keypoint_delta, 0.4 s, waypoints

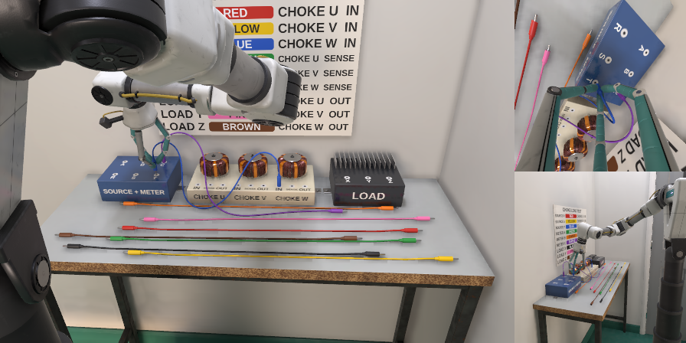R -299 505 952, 0 96 29, 8 -29 95, 5, tips 0 -12 198, 6 4 199, -7 4 198. Base. Camera 616, -2 50 87, 100 3 0

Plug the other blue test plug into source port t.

R501508500500502496501499505t500514495i483489492m518489491 B500500500
